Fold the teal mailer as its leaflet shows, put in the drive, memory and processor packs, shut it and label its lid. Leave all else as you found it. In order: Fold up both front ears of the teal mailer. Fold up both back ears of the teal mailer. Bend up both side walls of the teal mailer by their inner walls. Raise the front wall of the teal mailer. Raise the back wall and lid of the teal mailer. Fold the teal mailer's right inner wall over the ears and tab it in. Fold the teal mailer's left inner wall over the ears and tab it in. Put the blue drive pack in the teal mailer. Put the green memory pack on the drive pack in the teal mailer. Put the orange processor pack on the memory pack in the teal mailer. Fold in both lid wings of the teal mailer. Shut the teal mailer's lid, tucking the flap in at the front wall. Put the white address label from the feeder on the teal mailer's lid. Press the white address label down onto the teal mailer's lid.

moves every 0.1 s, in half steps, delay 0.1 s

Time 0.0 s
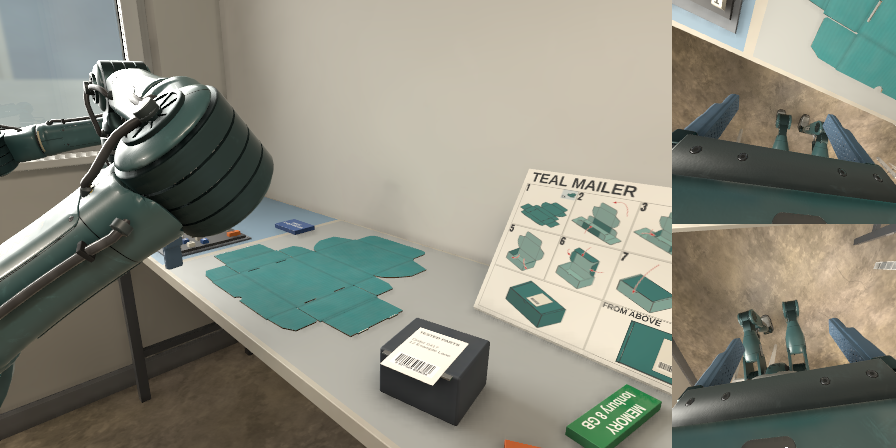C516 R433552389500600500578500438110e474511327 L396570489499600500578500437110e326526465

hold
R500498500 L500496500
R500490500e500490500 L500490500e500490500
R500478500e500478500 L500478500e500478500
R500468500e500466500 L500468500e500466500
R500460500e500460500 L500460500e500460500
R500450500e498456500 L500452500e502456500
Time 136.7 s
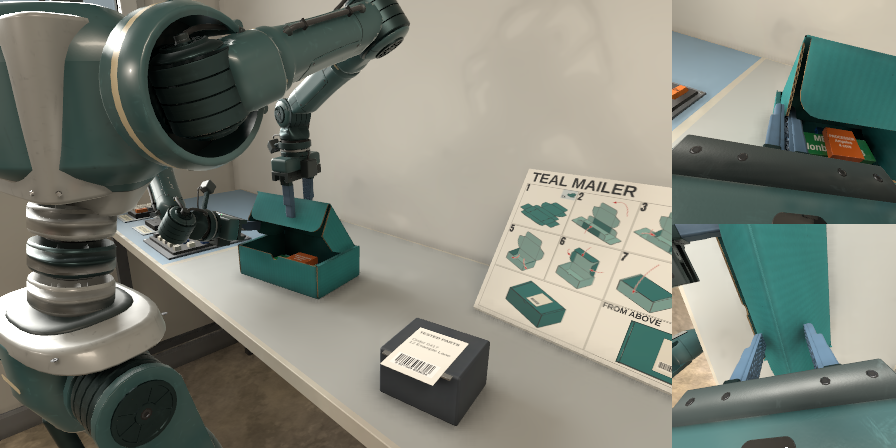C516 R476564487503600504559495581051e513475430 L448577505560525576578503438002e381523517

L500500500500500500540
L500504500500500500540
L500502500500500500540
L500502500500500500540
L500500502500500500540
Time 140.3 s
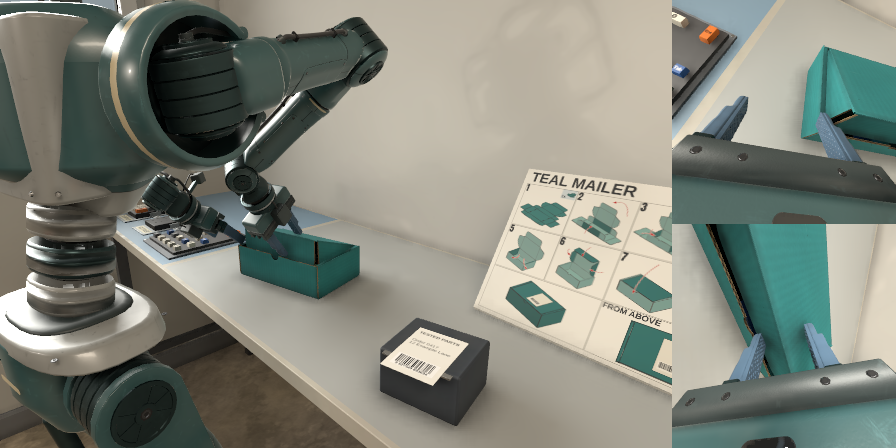C516 R472580480535582546548442566052e508486438 L430585505545566560581498441089e351521517

R500504498471498521500
R500502498467500524500
R500504498466500526500
R499510496464500526500
R500512498466500526500
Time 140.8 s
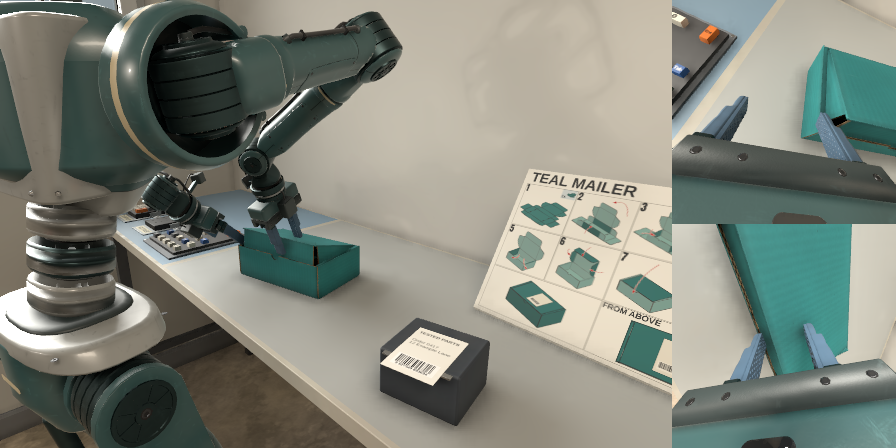C516 R471580479518596524556470577050e513484433 L430585505545566560581498441089e351521517

R499516496466500526500
R499520496469500523500
R500520498480500515500
R500518500
R500514500
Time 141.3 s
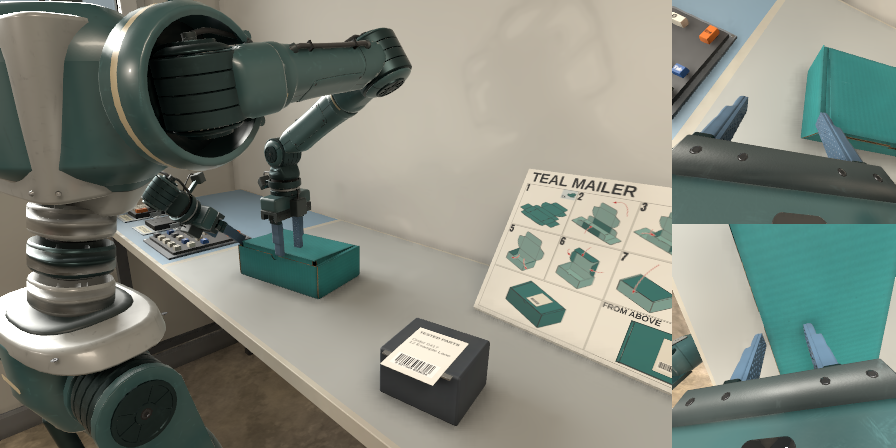C516 R470584478501600501559499581050e515490432 L430585505545566560581498441089e351521517

R500514500
R500514500
R500514500
R500510500498500502500
hold
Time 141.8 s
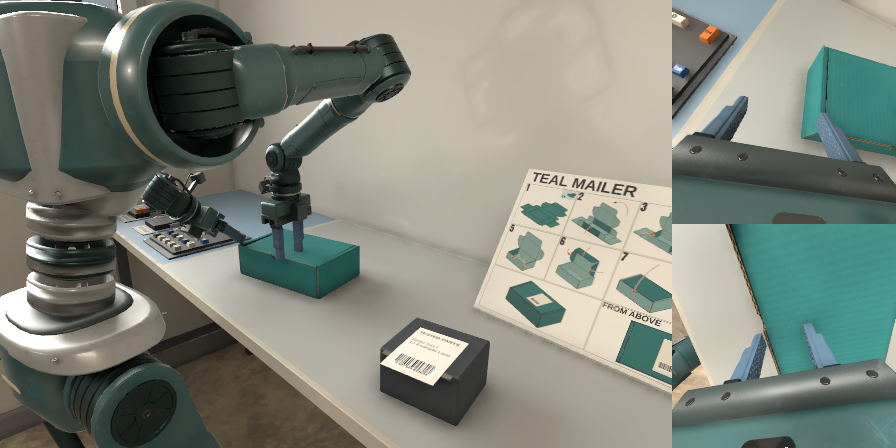C516 R470586478501600501559498581050e515492432 L430585505545566560581498441089e351521517

hold
R511486494502500500500 L504492501501510508500
R526462486507500495500e520458472 L511474502502522514500
R557444474520502485500e532434450 L521460505508542521500
R582442458532502474500e546442425 L529460505508558525500
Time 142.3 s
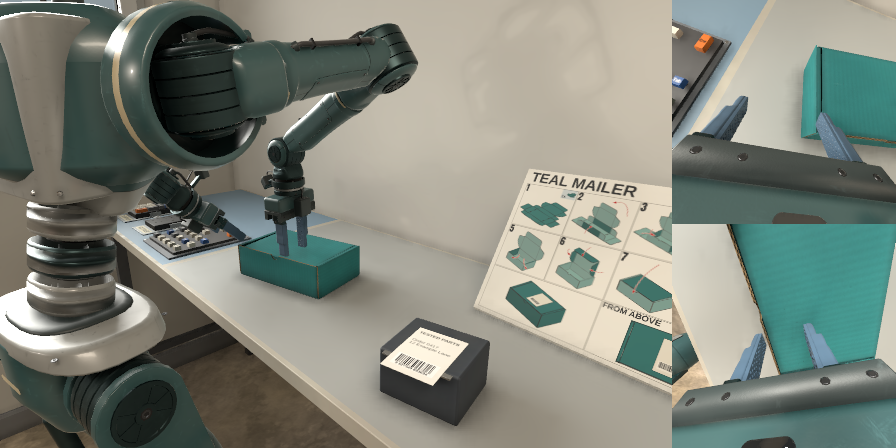C516 R474581477504600505559493581050e517488430 L432582505548568555574503432090e350518517

R599458451541500467500e566480400 L534468507509566527500
R605474450547500464500e577534380 L536476508509570527500
R609486449550502461500e570558373 L536482506509570529500
R607490448550502461500e553566369 L534486507509566529500e512450502
R598494445548500462500e538578354 L533488505509564527500e519460505
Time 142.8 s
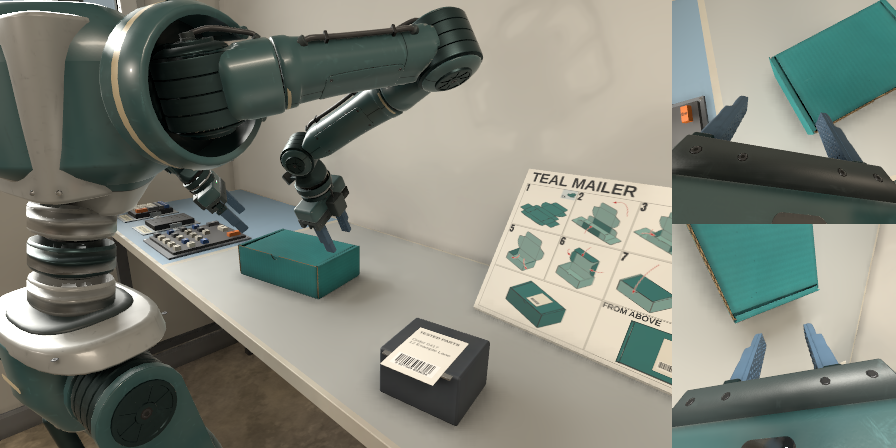C516 R504573462536581547549441565050e536491396 L441574507555579526513523404090e349497520

R593494440547500464500e521592332 L532490507508564525500e529460505
R587492425547502464500e496586316 L533490505509566527500e550448506
R580488410544502462500e469566313 L535492504509570529500
R558484395539500467500e449532328 L535492504509570529500
R537482384532500472500e443494351 L534492509509570529500e569478499
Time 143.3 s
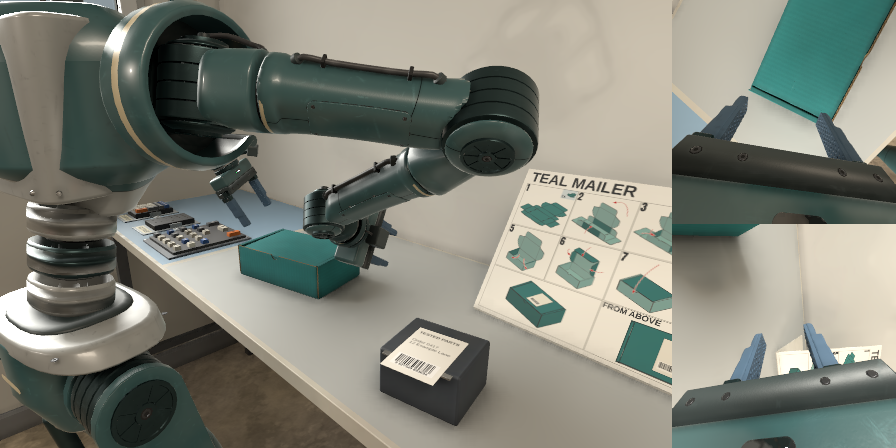C516 R523571445554547570529411537050e536507360 L449572509545589504456526414090e359486520

R511482383523500480500 L534494507509570529500e559514502
R493484384516498485500 L531498503507570529500e565522501
R483488383511498490500 L531496501506564525500e568512497
R480492380509500492500e461446450 L527498502506556521500e563504491
R476498380507500493500e478452475 L516498501504536513500e543502493
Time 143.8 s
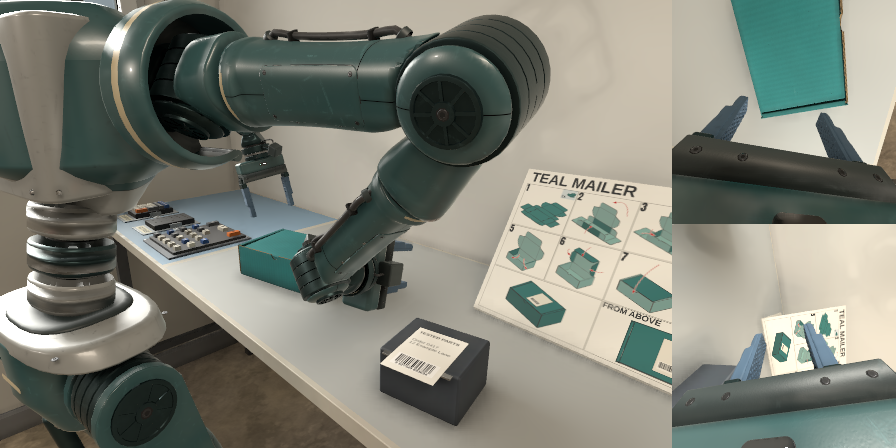C516 R524567410560525576516403520050e520497327 L458570511517598490409512461090e381485520

R472502383505498495500e491460493
R470506383506498497500e501478504 L500500502
R468512384e513500516
R469520386
R467526386 L500502500500502500500
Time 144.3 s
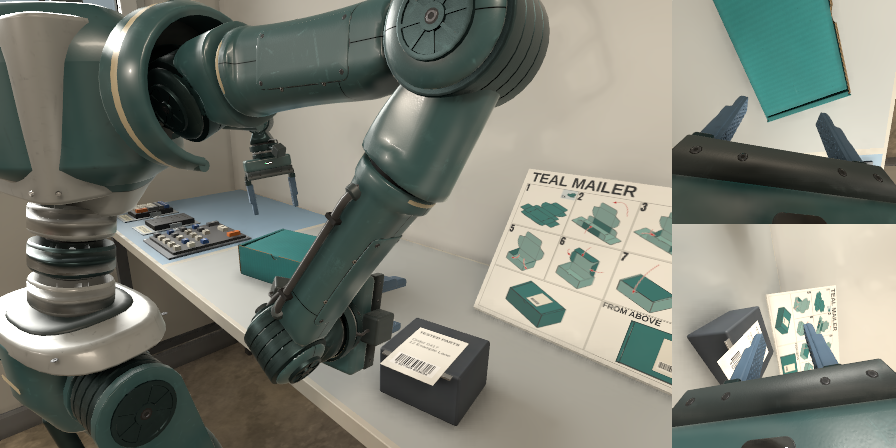C516 R517569382560522577513402517050e520491327 L459570511514598489406510467090e383485519

R474542403
R481564422
R498568462e502582512
R512556502
R515536516
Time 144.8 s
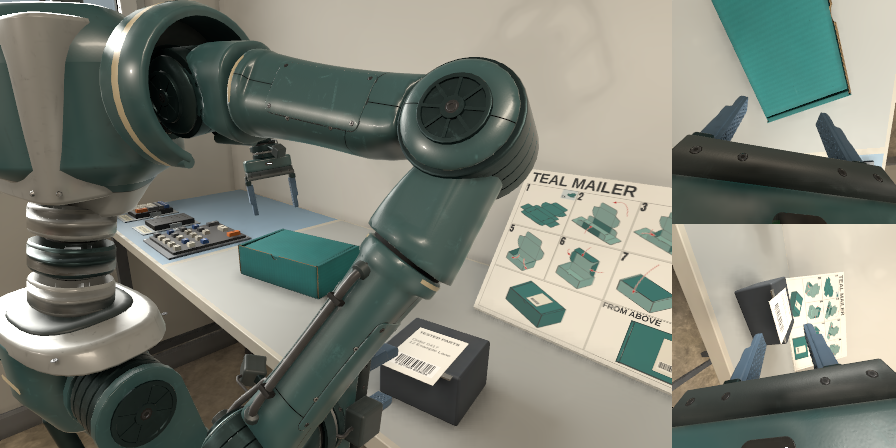C516 R513583363560521577513402516050e522509331 L459570511514598489406510468090e383486519

R508516511
hold
hold
R505502507500500500480 L500500500500500500481
R510504512
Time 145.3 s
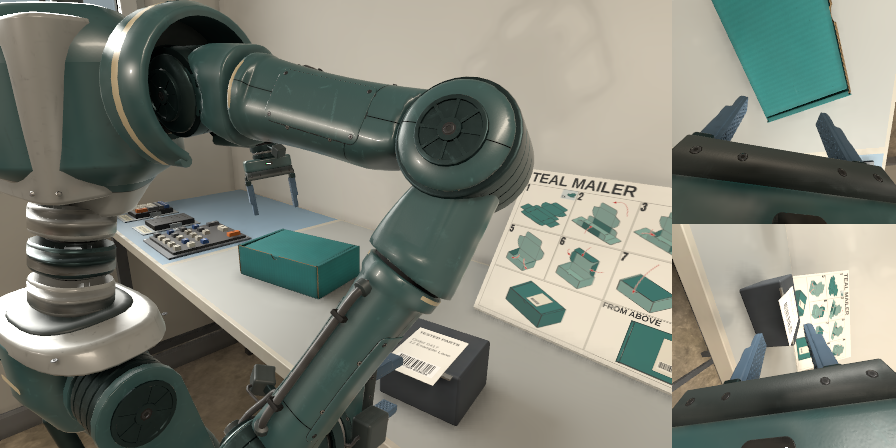C516 R514585364560521577513402517050e522510331 L459570511514598489406510468089e383486519

R515506520
R520506525
R523504529
R523504529
R518504523
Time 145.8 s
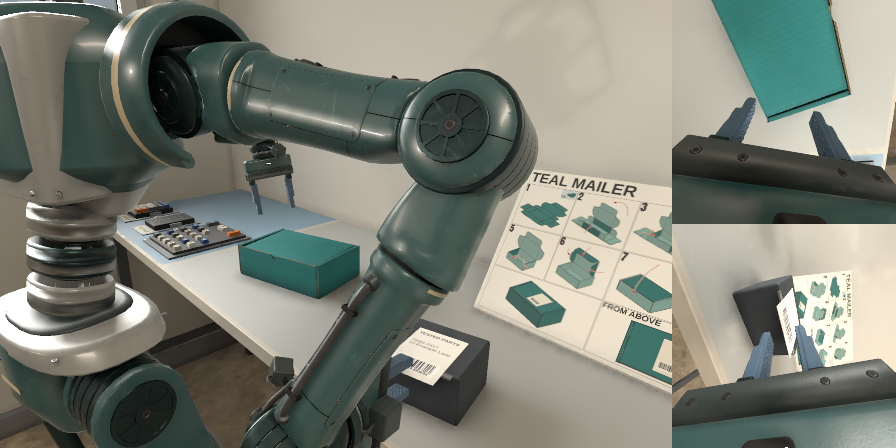C516 R520586371560521577513402516030e523508331 L459570511514598489406510468071e383486519

R513502516
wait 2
R500500500
hold
R500500500500500500470
hold
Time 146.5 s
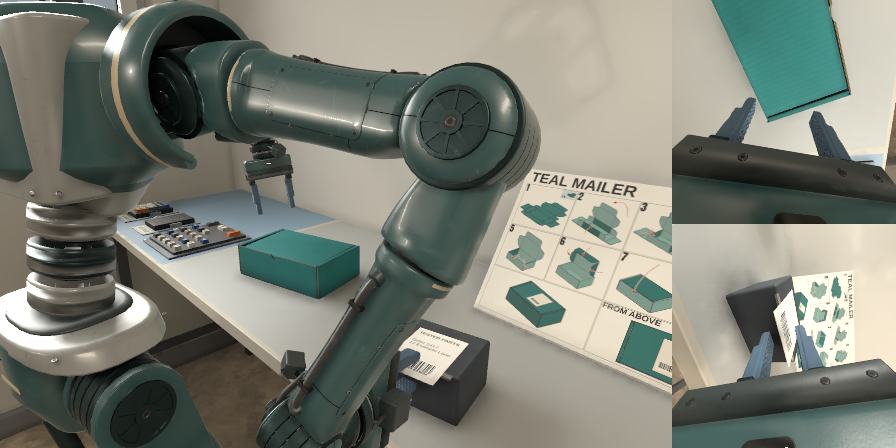C516 R522587374560521577513402517030e523508331 L459570511514598489406510468071e383486519

hold
hold
hold
hold
R500510500
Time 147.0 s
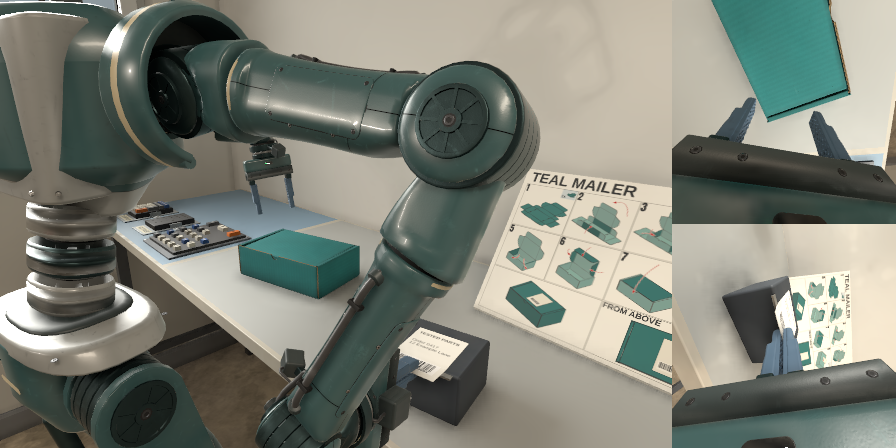C516 R522585374560519577512402515000e523508331 L459570511514598489406510468071e383486519

R500504500
R500494500
R500480500
R498466500 L500498500
R497462496
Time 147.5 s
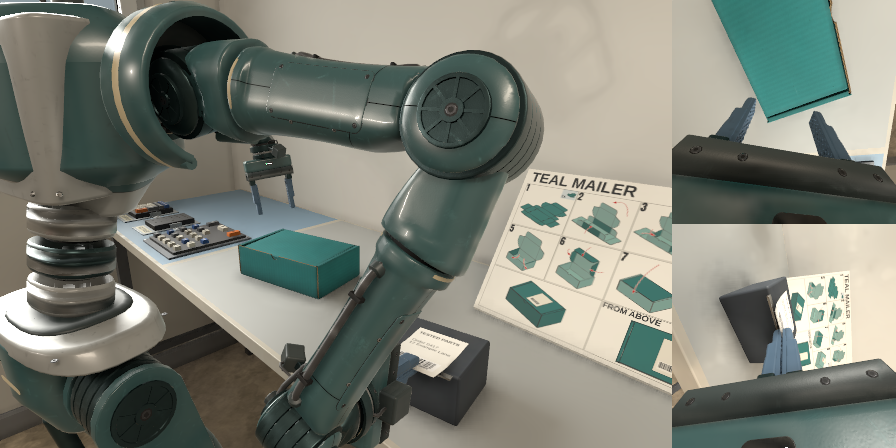C516 R522583374560521577513402516000e523503330 L459570511514598489406510468071e383486519

R497462494
R495464495
R493464495
R491464493
R488466500
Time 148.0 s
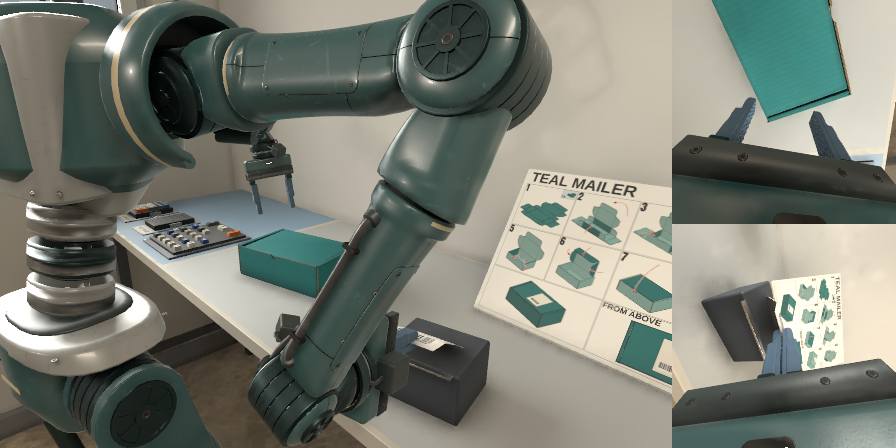C516 R521574373560521577513402517000e522495329 L459570511514598489406510468071e383486519

R486472539
R487478581502500498500
R492484609504498497500
R495490616
R498492620502500498500
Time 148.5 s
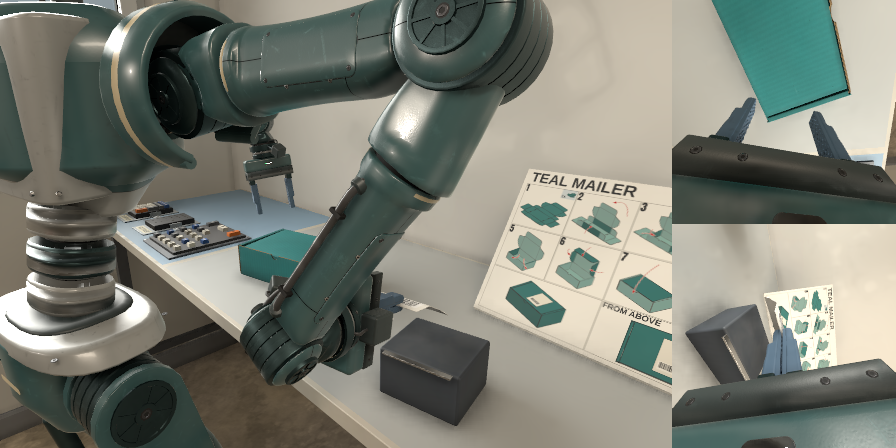C516 R517567386560520577512402516000e521491329 L459570511514598489406510468071e383486519

R498494622502500498500
R498496622
R498498620502498500500
R494498621
R489498617502500498500
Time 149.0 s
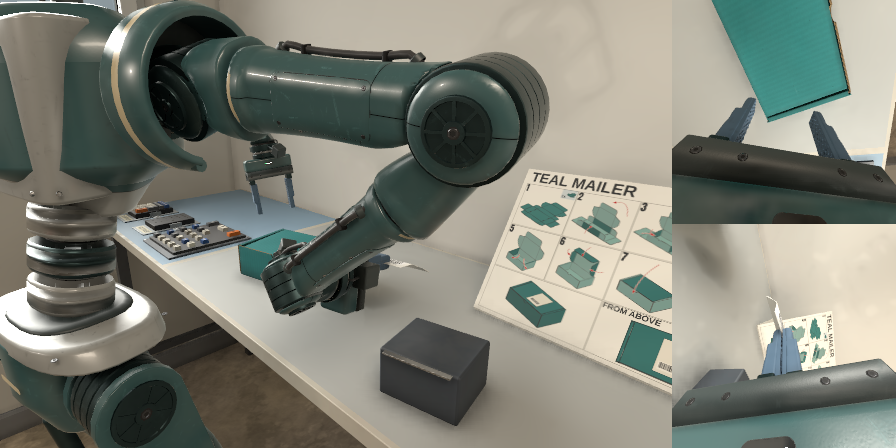C516 R516565421559518579511402514000e525511336 L459570511514598489406510468071e383486519

R479500619e515596577
R473500616502500500500e513590589
R462500614
R451502608
R436500600502498498500
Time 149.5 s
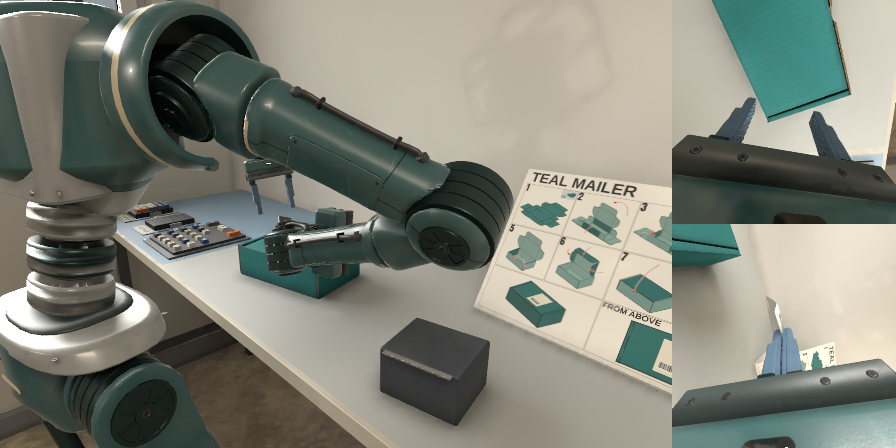C516 R510565449559516579510401513000e527531354 L459570511514598489406510468071e383486519

R422502590e464580610
R410504578e451574610
R400506569e438570604
R397510564502500500500e427564595
R402514557e423554584
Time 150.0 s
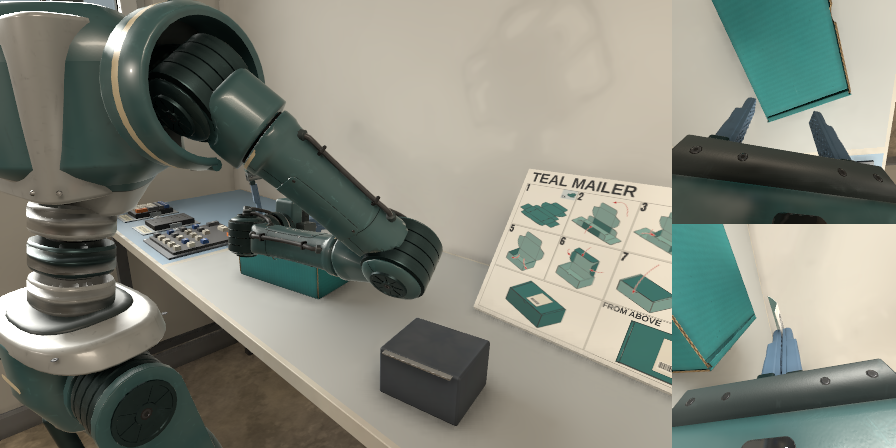C516 R486565474559515580509401512000e512556387 L459570511514598489406510468071e383486519

R422522545e437538561
R448526529
R476518514500498500500
R492508503
hold
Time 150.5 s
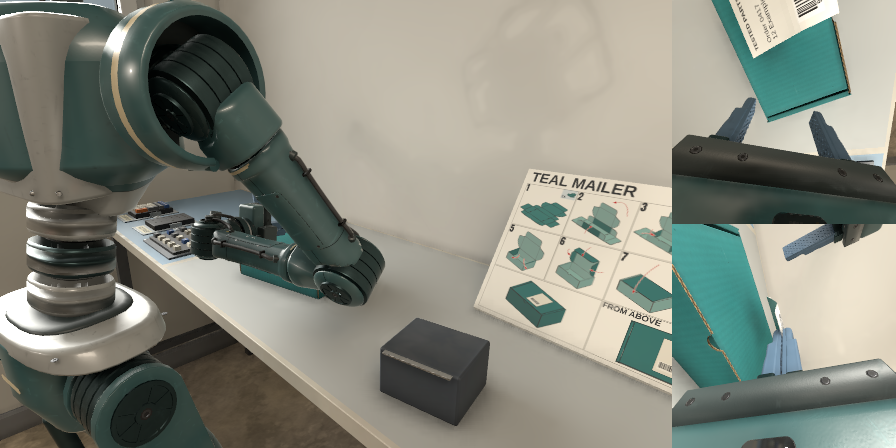C516 R471570482559514580508401511000e502561396 L459570511514598489406510468071e383486519

hold
R503502504
R505508507
R506516509
R506522509 L504502497502500500500
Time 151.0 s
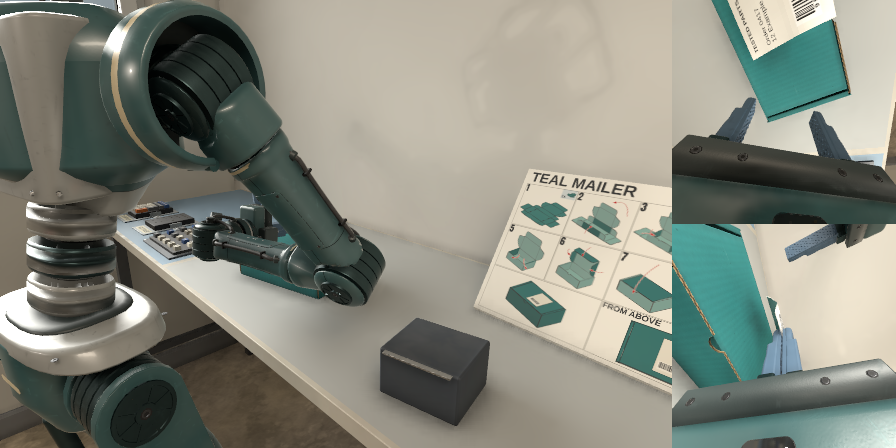C516 R472571483558514580508401511000e502561396 L459570511514598489406510468071e383486519

R503526506 L516504487504502501500
R500526502 L528506475505506505500
R497524496 L541508465507510507500
R495522495 L546512458509512507500
R495524493 L549516455509512507500e574500471
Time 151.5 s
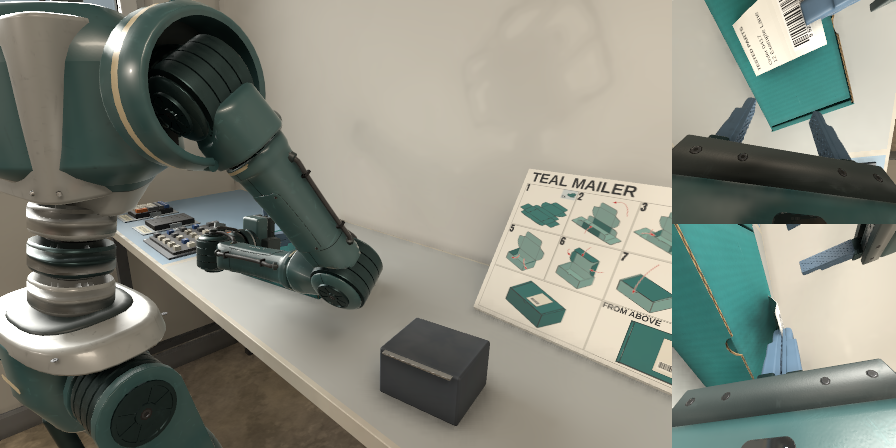C516 R472578484559514580508401511000e500563395 L466572505510599493404508473071e394486516

R495524495 L547520456510510509500
R497520496 L548524458510510509500
R497512496 L542532461509510507500
L534538470507508505500
R500502498 L523542480505506503500
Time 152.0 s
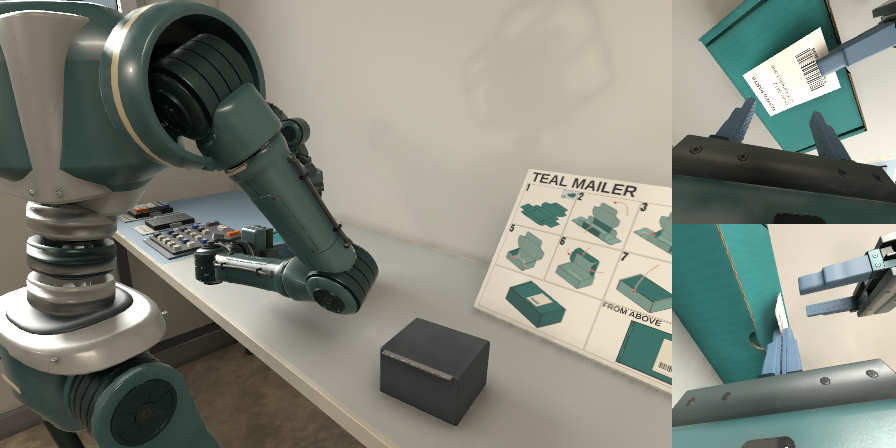C516 R471582483558514580508401511000e499563394 L477577495503600500402503482071e409489509

R500502500 L512536490
L504526497
L500520500
L500518500
L500520500e507504495
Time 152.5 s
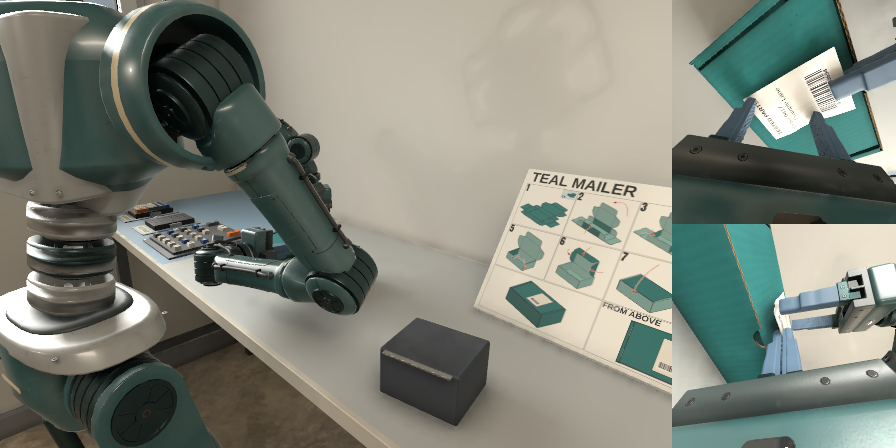C516 R471583482558515580508401512000e499563394 L480585493501600502401502485071e415495506

L500522500e504508497
L500522500e500510500
Le502508500
hold
hold
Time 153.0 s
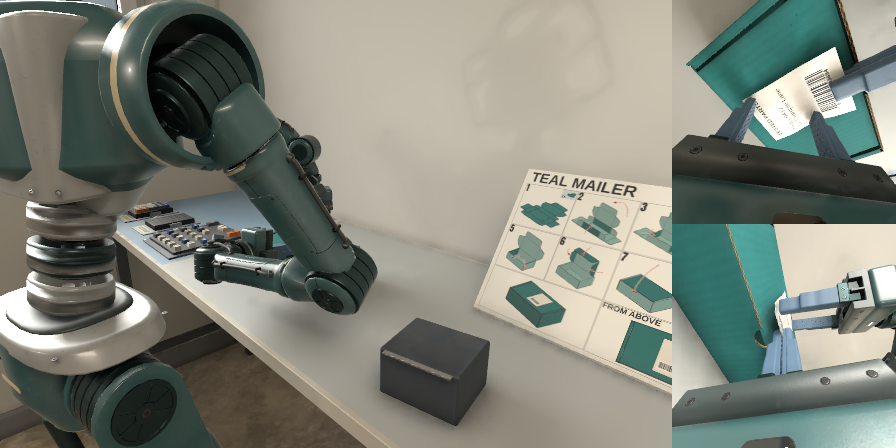C516 R471583482559517579509401514000e499563394 L480586493500600502401500485071e416494505

R500486502506500497515
R500480500
R497480494
R489494486
R482496477e499504496
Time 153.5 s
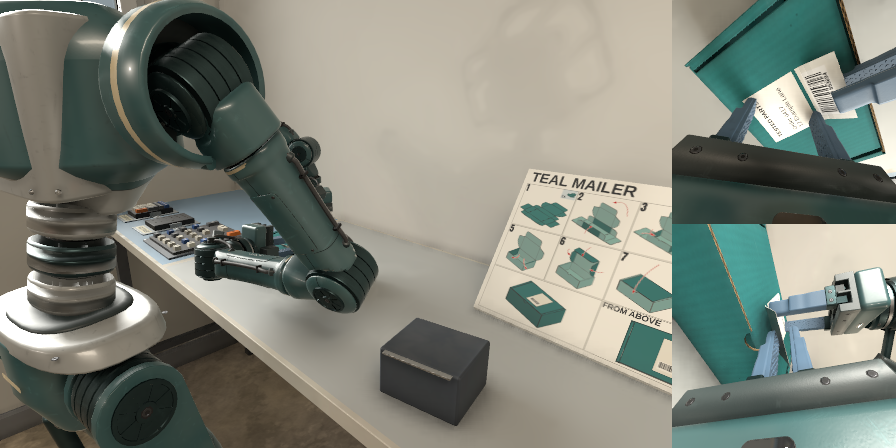C516 R471581482559515580508401512016e499563394 L480586492501600502401501485071e416494505

R484496474500500500500 L499510504
R507486481498500502500 L499496504
R532476483495500505500 L498480502
R556468483489500508500 L492478489
R570464482484500511500 L484490476
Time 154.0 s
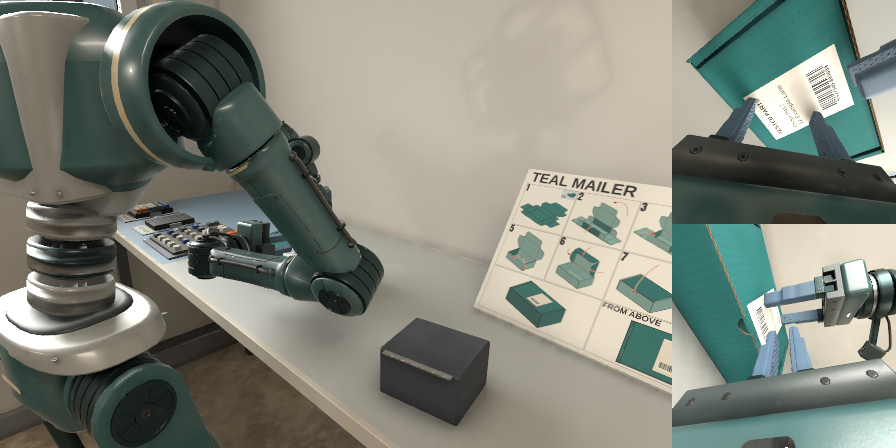C516 R473576477558518580511402514015e505561389 L480584493501600502401502485071e414493506

R577468485482500513500e563454467 L487510480
R581472485480500513500e563448467 L493520493
R581474486480500515500e561444463 L498522498
R583474484480502515500e556440460 L500516500
R583476484478502516500 L500496498
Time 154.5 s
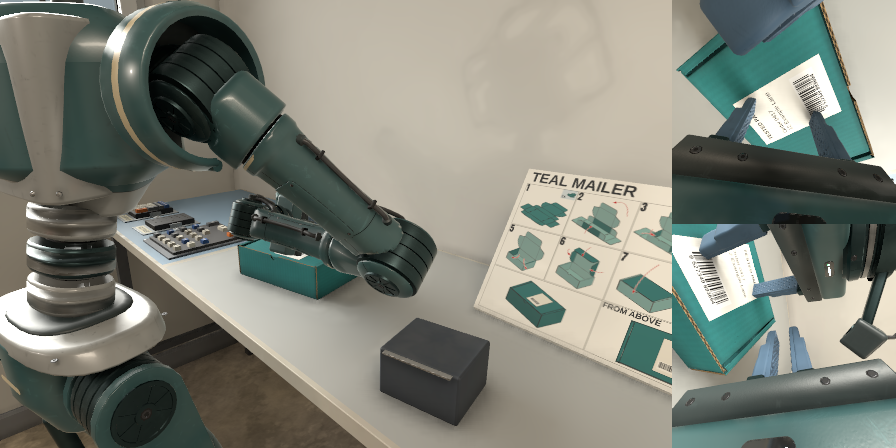C516 R493568473554538575523408531015e521547380 L477586489502600502401502485071e414494506

R583480486478500516500 L499480496
R581480488478500516500 L492480487
R579482487478500516500 L484492478e498484500
R569484488480500515500 L487510480e502492498
R553488491486500512500 L494520491
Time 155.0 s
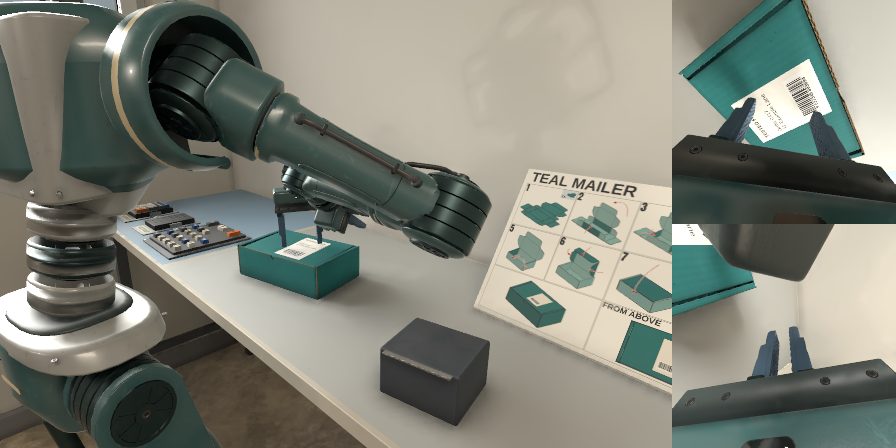C516 R515563469547559565535419548015e531530370 L475584486502600502401502485071e414490506

R530494495 L498522498
L498518500
R500502498498502500500
L500512500
R502502502500500500500
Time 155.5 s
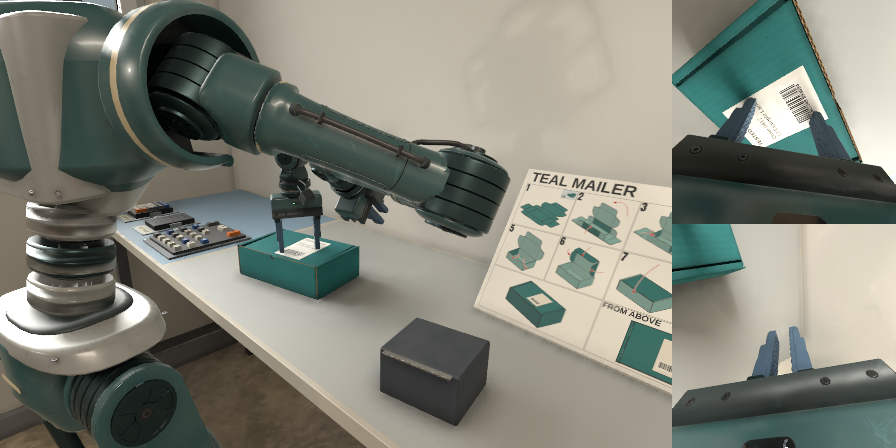C516 R520561468545564562538424552015e532527368 L475587485501600502401502485070e414492506

hold
hold
L493488505498498498500
L484462513495492497500
L465434532493480493500e437454535
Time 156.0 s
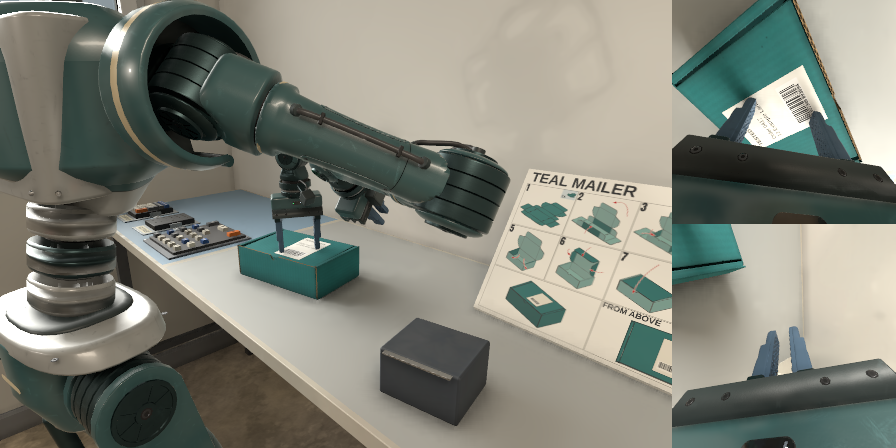C516 R520562468545564562538423552015e532527368 L474585486501600501401501483071e411490508

L441426548488470492500e408446544
L425432563482462491500e380454548
L416446567480458489500
L412456569480454489500
L411462572480454491500
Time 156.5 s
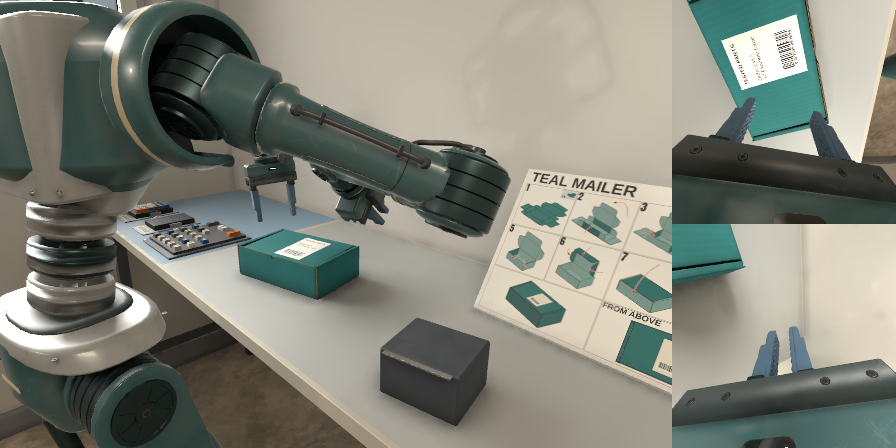C516 R520562468545564562538423552015e532527368 L456568500511599490412505453071e380481519

L409468574478454491500e362504509
L411474572480456491500e366506496
L423478562482460491500e387512489
L439484549487468494500
L466492528493482497500
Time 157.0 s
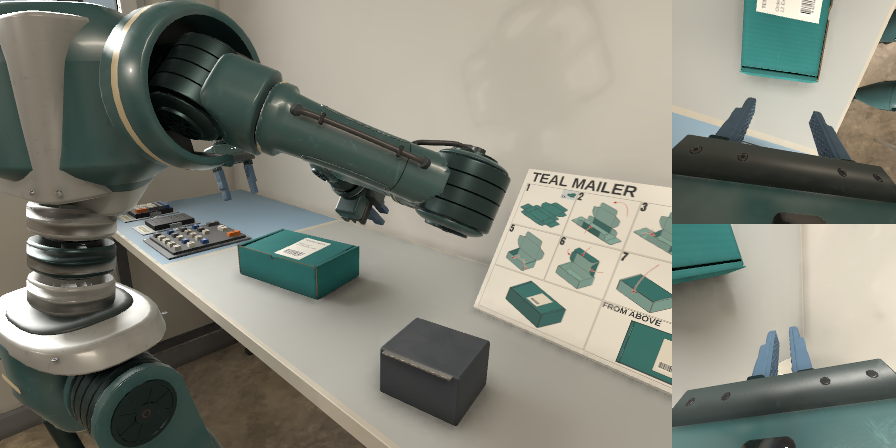C516 R520562468545564562538423552015e532527368 L435561517526594480437501422071e348483518

hold
hold
hold
hold
hold
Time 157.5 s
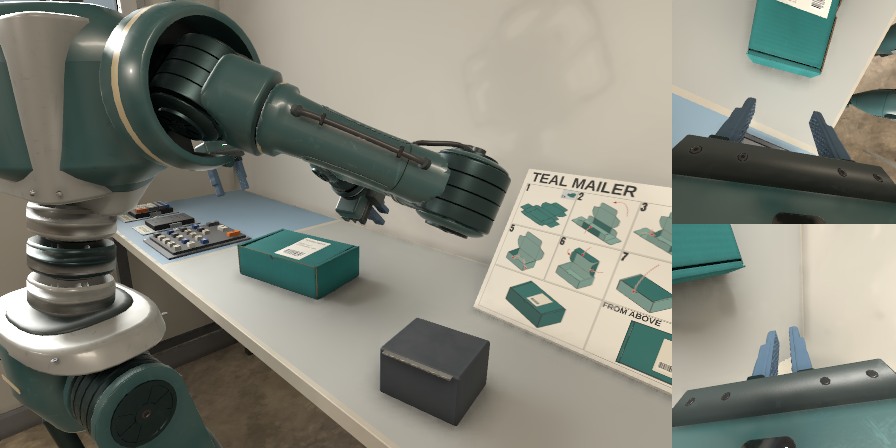C516 R520561468545564562538423552015e532527368 L432560519528594480441500419071e346484517

hold
hold
hold
hold
hold
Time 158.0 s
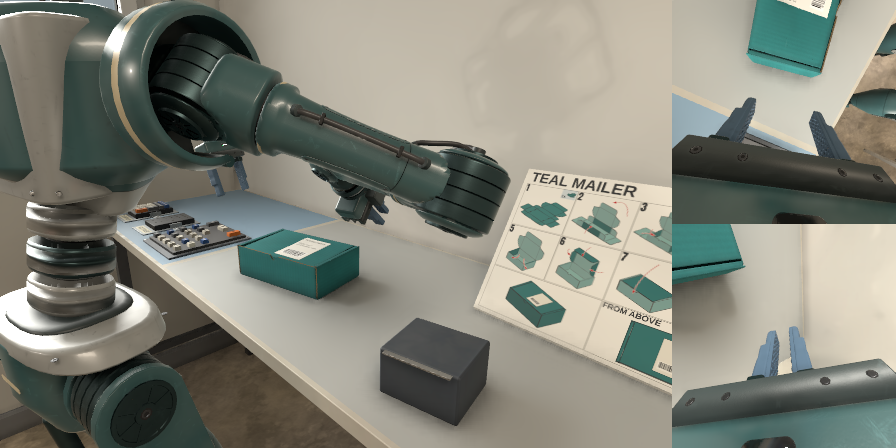C516 R520561468545564562538423552015e532527368 L432560519528594480441500419071e347484517

hold
hold
hold
hold
hold
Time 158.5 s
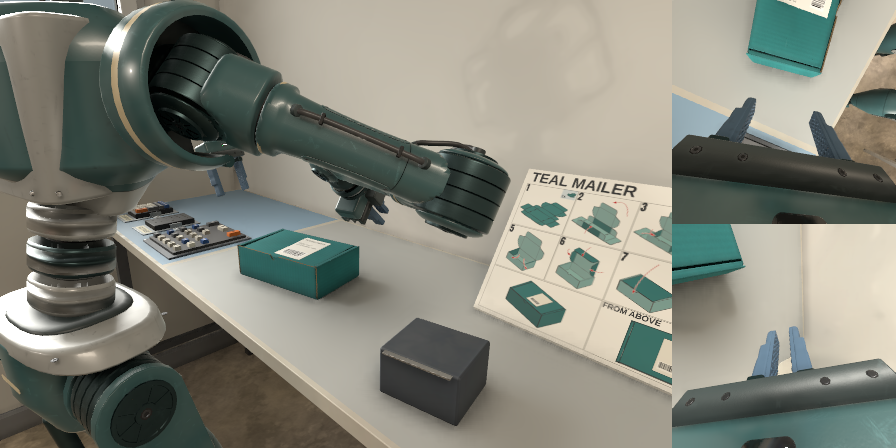C516 R520561468545564562538423552015e532527368 L432560519528594480441500419071e347484517

done
